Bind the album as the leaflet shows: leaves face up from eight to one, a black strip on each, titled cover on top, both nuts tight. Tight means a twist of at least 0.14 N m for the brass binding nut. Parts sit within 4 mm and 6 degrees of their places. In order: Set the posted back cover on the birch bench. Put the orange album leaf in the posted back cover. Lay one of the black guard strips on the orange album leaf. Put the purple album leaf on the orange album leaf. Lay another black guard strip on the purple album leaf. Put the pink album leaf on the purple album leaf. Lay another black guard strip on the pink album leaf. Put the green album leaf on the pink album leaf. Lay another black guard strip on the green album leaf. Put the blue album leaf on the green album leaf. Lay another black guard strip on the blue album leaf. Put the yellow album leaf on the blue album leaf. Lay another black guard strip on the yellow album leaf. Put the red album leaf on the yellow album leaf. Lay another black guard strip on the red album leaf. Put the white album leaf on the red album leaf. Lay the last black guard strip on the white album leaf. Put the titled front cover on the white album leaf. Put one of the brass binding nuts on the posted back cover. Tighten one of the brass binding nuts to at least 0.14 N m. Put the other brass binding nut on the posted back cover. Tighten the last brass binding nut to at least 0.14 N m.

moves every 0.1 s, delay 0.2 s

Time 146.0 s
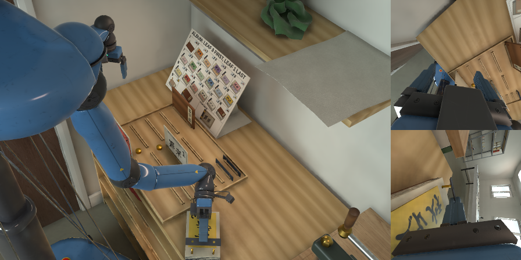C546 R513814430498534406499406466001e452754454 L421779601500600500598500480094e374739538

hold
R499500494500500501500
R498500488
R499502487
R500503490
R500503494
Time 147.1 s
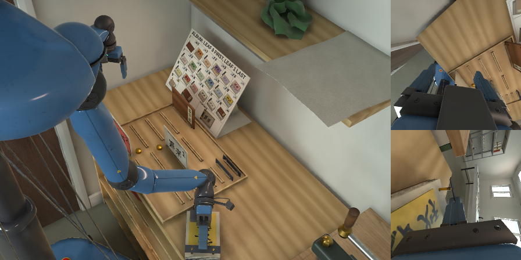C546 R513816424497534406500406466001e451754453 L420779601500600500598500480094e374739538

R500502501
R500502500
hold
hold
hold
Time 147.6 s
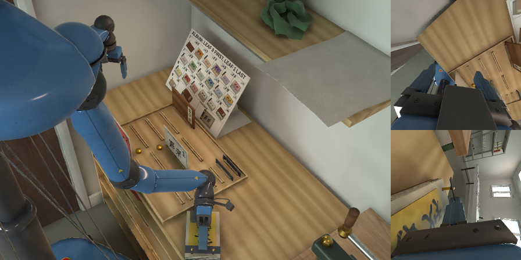C546 R513817425497534406500406466001e452754453 L420779601500600500598500480094e374739538

hold
R500501500500500499500
R500502500
hold
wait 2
R500499499500500500511
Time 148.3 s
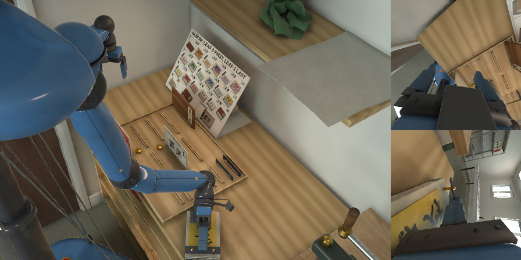C546 R513818425497534406499406466001e453754453 L420779601500600500598500480094e374739538

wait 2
R499500500
hold
R500500500
R500498505
R501494515
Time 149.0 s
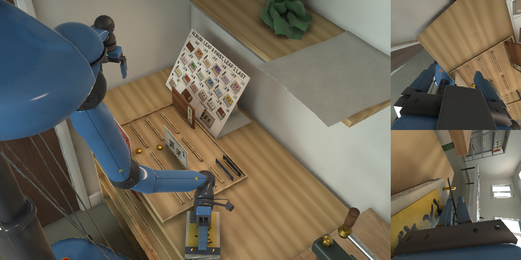C546 R512818425497534406499406466012e452754453 L420779601500600500598500480094e374739538

R501492525505502496500
R502493533513505491500
R500495538519507488500
R497496540523508486500
R490497540524508486500
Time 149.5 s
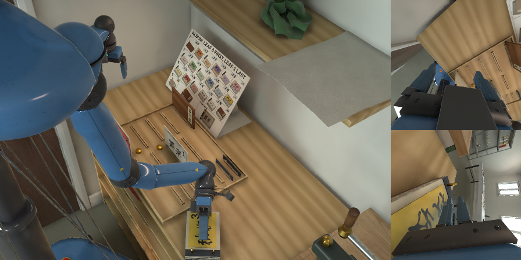C546 R513815435497543410491410457012e452754454 L420779601500600500598500480094e374739538

R483499542524508487500
R475502545525508489500
R467503549525510491500
R460502550524511494500
R456500550522511496500
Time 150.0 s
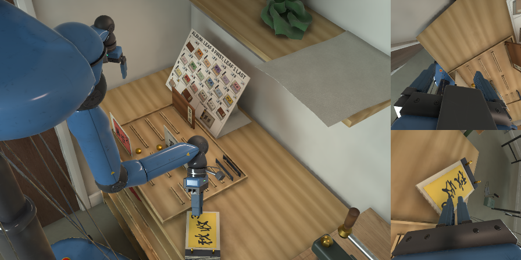C546 R506814459501578438463443427012e441756449 L420779601500600500598500480094e374739538

R455497549520512499500
R455492548519512501500
R454488547518512502500
R454484546516512503500
R456481546515511504500
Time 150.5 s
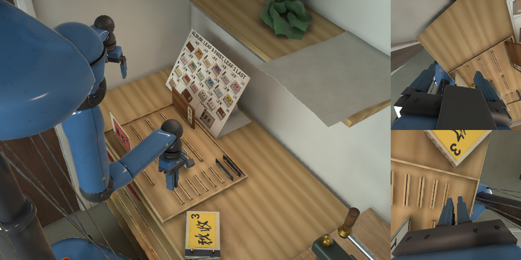C546 R483813487499596473444477421012e433755441 L420779601500600500598500480094e374739538

R457478546516511504500
R457477546516512505500
R457476546516512506500
R459478547516512507500
R463482547516512508500
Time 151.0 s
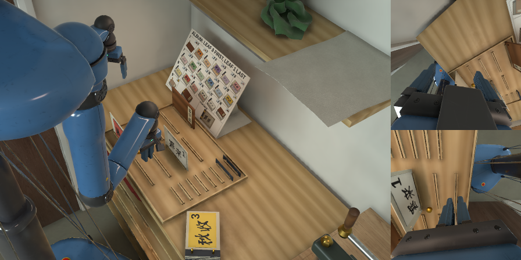C546 R459802512491600503428496431012e434755437 L420779601500600500598500480094e374739538

R471492539513509507500
R483506525508505504500
R492511513504503502500
hold
hold
